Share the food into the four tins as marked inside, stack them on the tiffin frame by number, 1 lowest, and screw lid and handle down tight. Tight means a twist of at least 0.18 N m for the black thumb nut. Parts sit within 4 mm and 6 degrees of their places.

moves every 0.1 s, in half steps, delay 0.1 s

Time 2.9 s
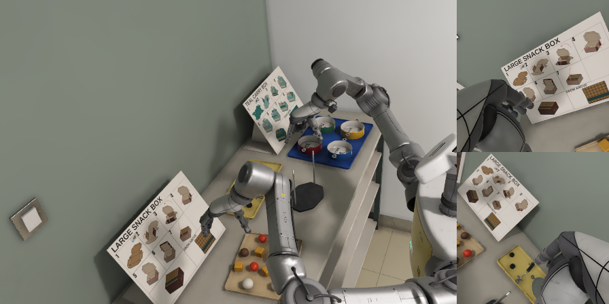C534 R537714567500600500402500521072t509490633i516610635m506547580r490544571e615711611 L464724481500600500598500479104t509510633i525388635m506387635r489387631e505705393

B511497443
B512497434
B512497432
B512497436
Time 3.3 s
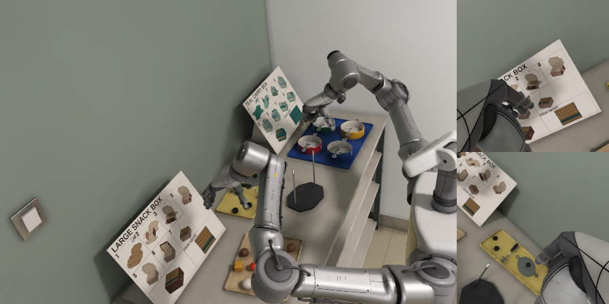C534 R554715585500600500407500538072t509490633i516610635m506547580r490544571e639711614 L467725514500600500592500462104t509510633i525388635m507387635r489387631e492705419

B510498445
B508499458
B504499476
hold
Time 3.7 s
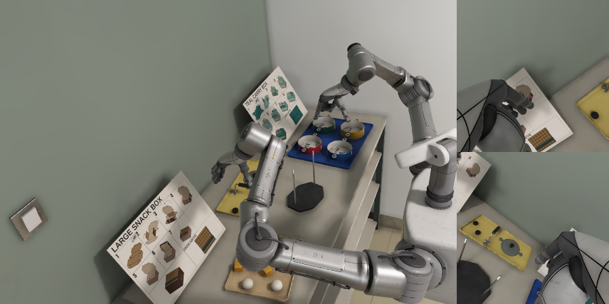C534 R568715595500600500413500549072t509490633i516610635m506547580r490544571e655711613 L472725535500600499587500451104t509510633i525388635m507387635r489387631e485705438

hold
hold
hold
hold
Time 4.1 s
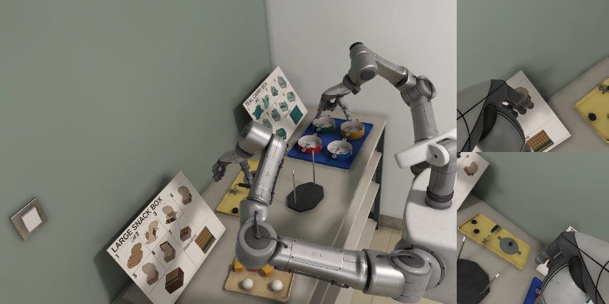C534 R568714595500600500413500549072t509490633i516610635m506547580r490544571e655711613 L472724535500600500587500451104t509510633i525388635m506387635r489387631e485705438

hold
hold
hold
L496484480500504500500
L491466463502506499500
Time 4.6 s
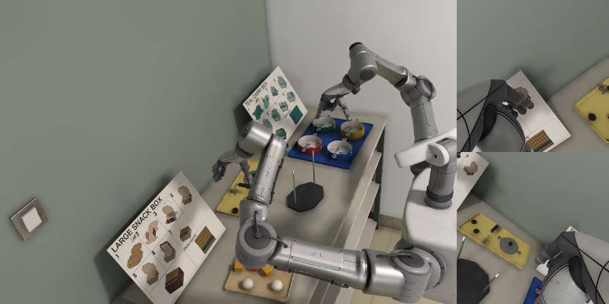C534 R568714595500600500413500549072t509490633i516610635m506547580r490544571e655711613 L472724535500600500587500450104t509510633i525388635m507387635r489387631e485705437

L484446442502510499500
L480436426500514500500
L476430417500516500500
L477432414500516500500
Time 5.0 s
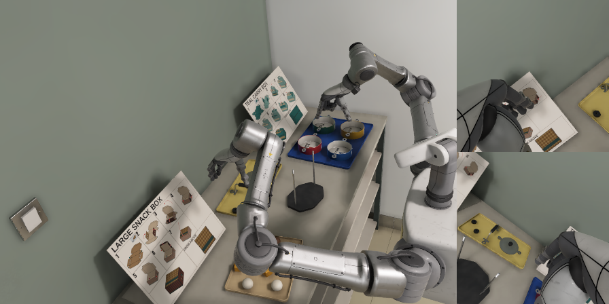C534 R568714595500600500413500549072t509490633i516610635m506547580r490544571e655711613 L469713523500600500582500443104t509510633i525388635m507387635r489387631e485701425

L475436411500516500500
L475438409500518500500
L473442405500518500500
L473446405500518500500e513486434
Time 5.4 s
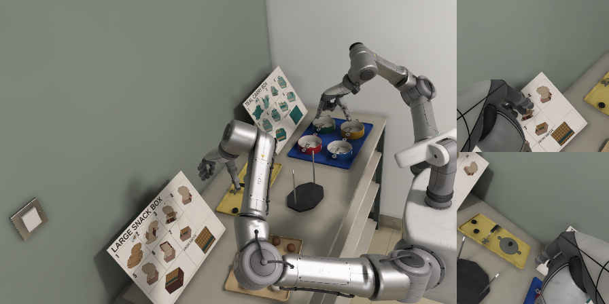C534 R568714595500600500413500549072t509490633i516610635m506547580r490544571e656711613 L464702507500600501576501435104t509510633i525388635m507387635r489387631e486699414

L472454403500518500500
L471458399500518500500
L469464396499520498500
L469470396497520499500
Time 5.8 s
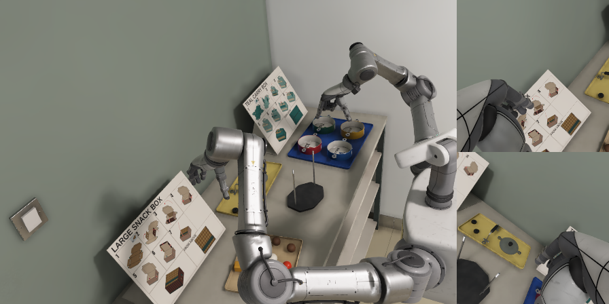C534 R568714595500600500413500549072t509490633i516610635m506547580r490544571e656711613 L458692487500600501566501425104t509510633i525388635m507387635r489387631e489697399

L472478397498520501500
L474484402500518500500
L478490422500514500500
L486494447500510500500
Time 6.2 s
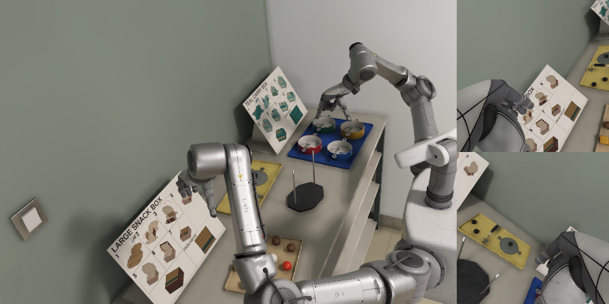C534 R568714595500600500413500549072t509490633i516610635m506547580r490544571e656711613 L451687464500600501554500416104t509510633i525388635m506387635r489387631e493698386

L494498474
hold
L502498499
hold
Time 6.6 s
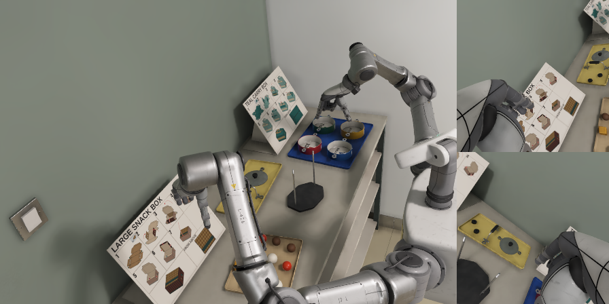C534 R568714595500600500413500549072t509490633i516610635m506547580r490544571e656711613 L450687459500600501551501414104t509510633i525388635m507387635r489387631e494699384

hold
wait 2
L503498497
hold
hold
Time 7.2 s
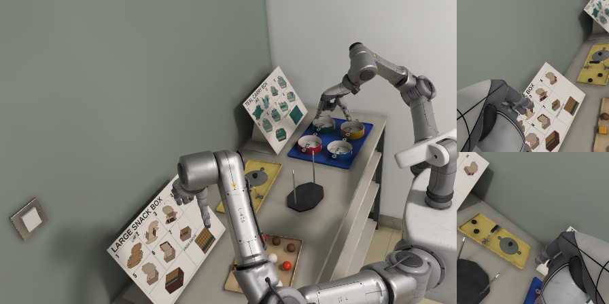C534 R568714595500600500413500549072t509490633i516610635m506547580r490544571e655711613 L450686459500600500551500414104t509510633i525388635m506387635r489387631e494699384

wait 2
R498500496
R494502490496498502500
R486506482491494504500e494504502
R476510473488492507500e494504502
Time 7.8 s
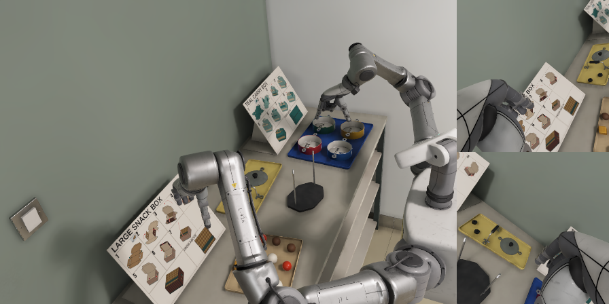C534 R567715594500600499413500549072t509490633i516610635m506547580r490544571e655711614 L450686459500600500551500414104t509510633i525388635m506387635r489387631e494699384

R467512464482490510500e488504503
R460512452476490510500e483506505
R456514442470488511500e483506505
R450514432462488514500e483508505
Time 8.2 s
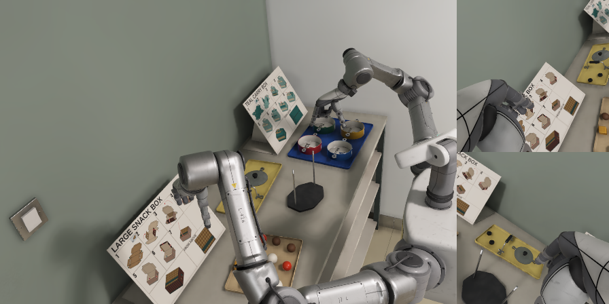C534 R559718585494599484409502542072t509490633i516610635m506547580r490544571e652712614 L450686459500600500551500414104t509510633i525388635m507387635r489387631e494699384

R446510423457488516500e483508505
R445504417448490515500e481510506
R445498415441494514500e479510507
R442490414432498513500e477514507
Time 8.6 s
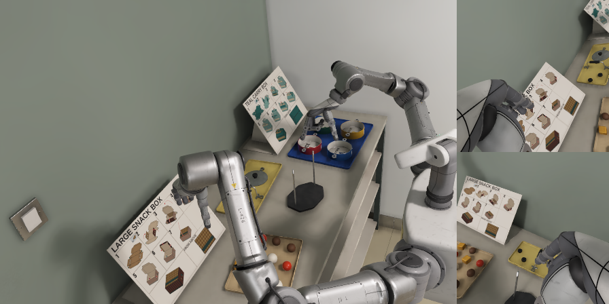C534 R547719567488587453406505533072t509490633i516610635m506547580r490544571e648713616 L450686459500600500551500414104t509510633i525388635m506387635r489387631e494699384

R440482419427504511500e474512506
R436474429419510508500e476510506
R430468447414516506500e469512504
R424466469409524501500e470516506
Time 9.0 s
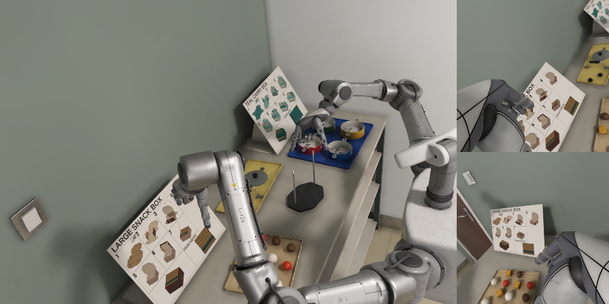C534 R536715552483557420406515531072t509490633i516610635m506547580r490544571e644714616 L450686459500600500551500414104t509510633i525388635m507387635r489387631e494698384

R417462494404534495500e469510504
R413440521393544488500e471506503
R415402551374552484500e471492499
R427364579357552480500 L504498498
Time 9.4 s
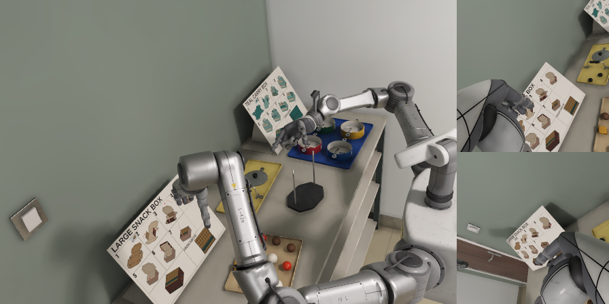C534 R515700550459487410417546531073t509490633i516610635m506547580r490544571e636715617 L450686459500600500551500414104t509510633i525388635m506387635r489387631e494699384

R446352599349546477500
R464364606347540477500
R477392610346536480500
R487428609347534482500
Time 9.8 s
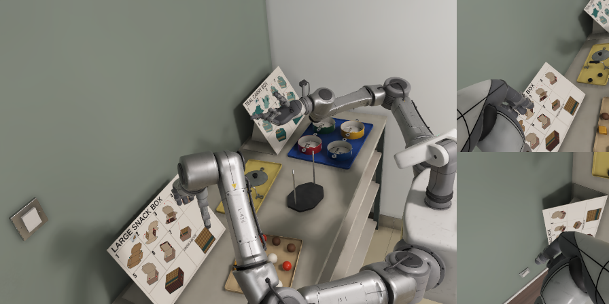C534 R504672570434434465431572495073t509490633i517610635m506547580r490544571e634709616 L450686459500600500551500414104t509510633i525388635m506387635r489387631e494699384

R495464602350532483500e485462489
R504494587352532484500e486458487
R511514567358534488500e487458486
R513532542367532489500e483462485
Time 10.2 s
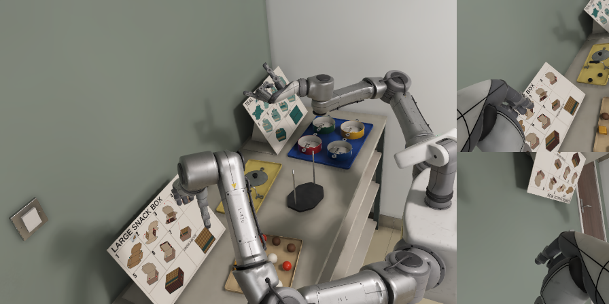C534 R502665597428461557431538439073t509490633i517610635m506547580r490544571e631699613 L450687459500600500551500414104t509510633i525388635m506387635r489387631e494699384

R510538518375528492500e479464485
R504540500382526493500e477466486
R501540491389528494500e475470487
R504544488397530493500e475474487
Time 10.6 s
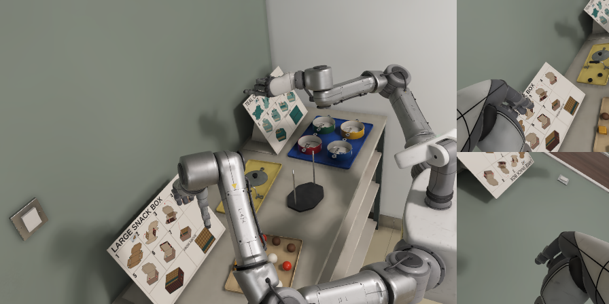C534 R503675601439520577421493439073t509490633i516610635m506547580r490544571e629693610 L450686459500600500551500414104t509510633i525388635m507387635r489387631e494699384

R510552492403536491500e479476487
R518556497410542488500e485478489
R528556499419546484500e487480490
R534554499427546481500e492482490
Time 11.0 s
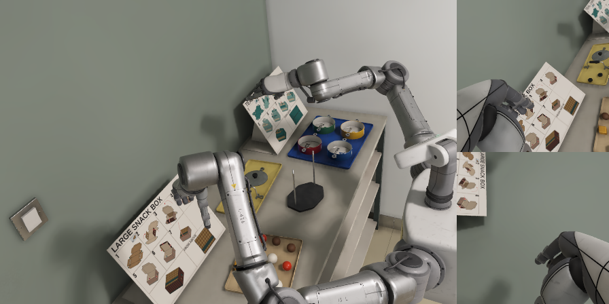C534 R506690599464577552407467484073t509490633i516610635m506547580r490544571e626687608 L450686458500600500551500414104t509510633i525388635m507387635r489387631e494698384

R537550495436546481500e494484490
R538542493447544481500e492486492
R535534490456540484500e492488492
R532526489463534485500e493488494
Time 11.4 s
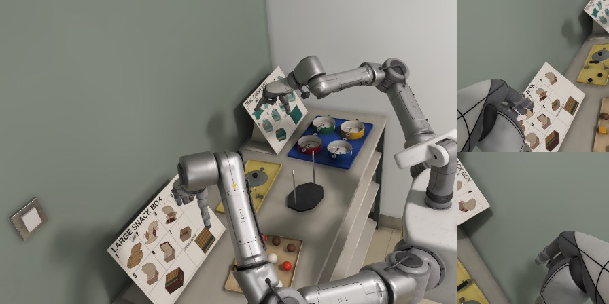C534 R514701597488597521405482527073t509490633i516610635m506547580r490544571e626684606 L450686459500600500551500414104t509510633i525388635m507387635r489387631e494699384

R528520490470528486500e493490494
R523512493478522490500
R517508493486516493500
R509506496493510494500
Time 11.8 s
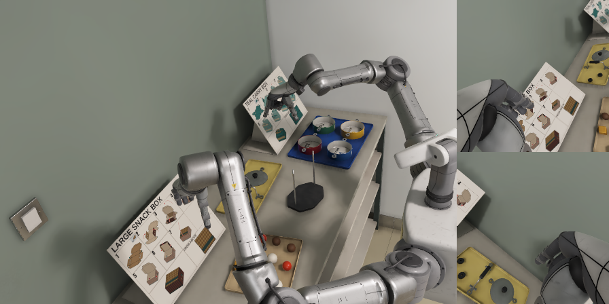C534 R520705594498600502412497547073t509490633i516610635m506547580r490544571e626683605 L450687458500600501551500414104t509510633i525388635m506387635r489387631e494699384

R506502498497504497500
hold
hold
hold
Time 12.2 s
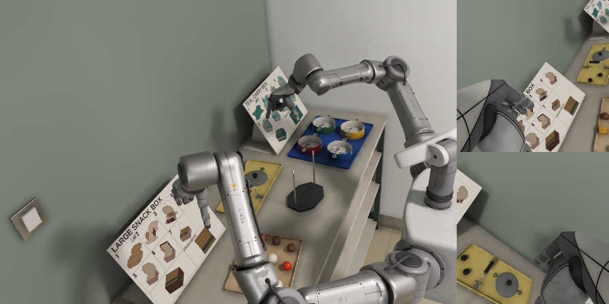C534 R520706594500600500413500549073t509490633i516610635m506547580r490544571e625683605 L450686458500600501551500414104t509510633i525388635m506387635r489387631e494699384

hold
R503498501
hold
hold
R504500500
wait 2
R499480487t501505501i500498501
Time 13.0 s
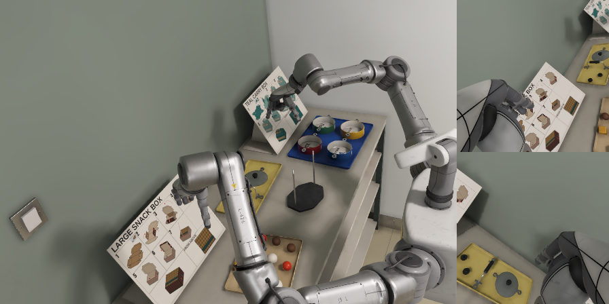C534 R521706594500600500413500549073t509490633i516610635m506547580r490544571e626683605 L450686459500600501551500414104t509510633i525388635m506387635r489387631e494699384

R495470472500496500500t501508501i500494501
R485492443502492499500t502510500i500491500
R477526421502488499500t502510500i500490500
R474554411500486500500t502510500i500491499e465502495
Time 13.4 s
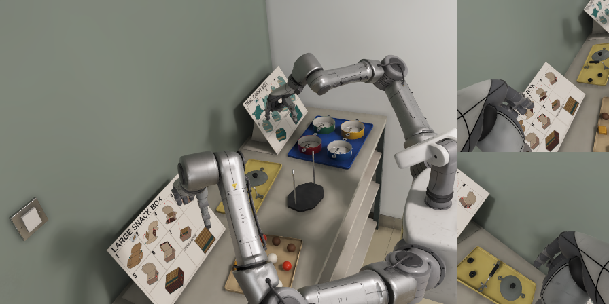C534 R518705583500600501411500545056t511501634i517600636m506547580r490544571e621681603 L450686458500600500551500414104t509510633i525388635m506387635r489387631e494699384

R476566412498486501500t502510500i500490500e464506498
R478572416498484501500t500502500i499500500e461512499
R479572418498484501500t500511500i500490500m500500499r500500499e454516500
R477574419500484500500t500501500i500499500m501500500r499500500e449518498
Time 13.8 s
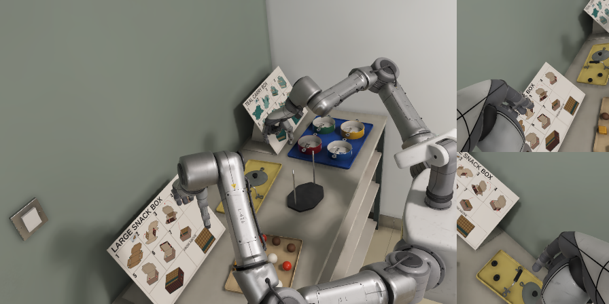C534 R513718568500600500407500536046t512508634i516594636m506547580r490544571e615682603 L450687458500600501551500414104t509510633i525388635m507387635r489387631e494698384

R477572419500482500500t500503500i500497500e444520495
R479574418498482501500t500505500i500493500e441524494
R479572418498482501500t501520497i502478497m500500497r500500497e438526491
R479572418498482501500t500499500i500500499m499500500r501500500e434528489
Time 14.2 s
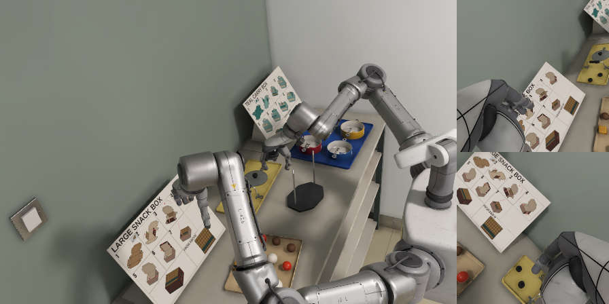C534 R507736548501600501403500523028t513519634i517580635m507547579r489544571e601687601 L450687458500600500551500414104t509510633i525388635m506387635r489387631e494699384

R477572419499482503500t499495500i499507500e431532486
R477574419499482503500t498490501i499512501
R477574419498482501500r500500501
R479572420500482500500
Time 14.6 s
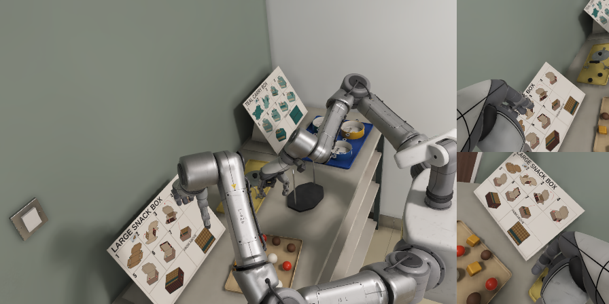C534 R502751531500600500400500510037t513514634i516587635m506547580r490544571e586693597 L450687458500600500551500414104t509510633i525388635m507387635r489387631e494698384

R479572420500484500500
R479574420498484501500e426550464
R478576422498484501500e430554462
R481576428499486503500e437556464
